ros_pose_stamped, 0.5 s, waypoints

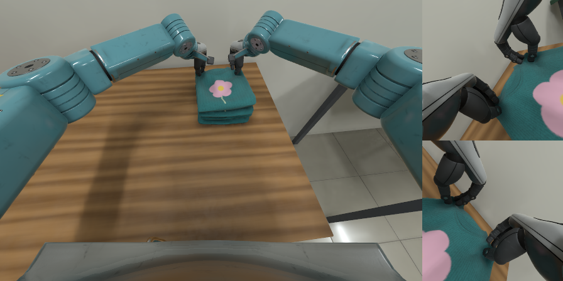R 727 -93 91, 14 0 -99, 95 27 13, 12, tips 16 34 124, 21 61 126, 4 62 126. L 718 43 89, 14 1 -99, -96 25 -13, 6, tips 16 -37 123, 21 -58 124, 4 -58 125. Base. Head 0 58. Camera 171 0 464, 53 0 -85, 0 -100 0
right_pose: {position: {x: 0.7272, y: -0.0931, z: 0.0915}, orientation: {x: 0.604, y: 0.794, z: 0.040, w: 0.056}}
right_gripper: {position: 0.0122}
right_thumb: {thumb_x: 0.0155, thumb_y: 0.0339, thumb_z: 0.1238}
right_index: {index_x: 0.0212, index_y: 0.0608, index_z: 0.1257}
right_middle: {middle_x: 0.0039, middle_y: 0.0615, middle_z: 0.1255}
left_pose: {position: {x: 0.7181, y: 0.0426, z: 0.0893}, orientation: {x: -0.609, y: 0.790, z: -0.041, w: 0.057}}
left_gripper: {position: 0.0063}
left_thumb: {thumb_x: 0.0156, thumb_y: -0.0368, thumb_z: 0.1231}
left_index: {index_x: 0.0209, index_y: -0.0578, index_z: 0.1243}
left_middle: {middle_x: 0.0044, middle_y: -0.0584, middle_z: 0.1248}
base: {forward: 0.0000, left: 0.0000, turn_left: 0.000}
head: {pan: 0.001, tilt: 1.014}

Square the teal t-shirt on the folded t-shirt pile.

right_pose: {position: {x: 0.7219, y: -0.0928, z: 0.0909}, orientation: {x: 0.604, y: 0.794, z: 0.040, w: 0.055}}
right_gripper: {position: 0.0139}
right_thumb: {thumb_x: 0.0150, thumb_y: 0.0332, thumb_z: 0.1241}
right_index: {index_x: 0.0212, index_y: 0.0618, index_z: 0.1249}
right_middle: {middle_x: 0.0039, middle_y: 0.0605, middle_z: 0.1245}
left_pose: {position: {x: 0.7141, y: 0.0420, z: 0.0890}, orientation: {x: -0.609, y: 0.790, z: -0.040, w: 0.056}}
left_gripper: {position: 0.0090}
left_thumb: {thumb_x: 0.0156, thumb_y: -0.0351, thumb_z: 0.1236}
left_index: {index_x: 0.0208, index_y: -0.0585, index_z: 0.1252}
left_middle: {middle_x: 0.0044, middle_y: -0.0589, middle_z: 0.1253}
base: {forward: 0.0000, left: 0.0001, turn_left: 0.000}
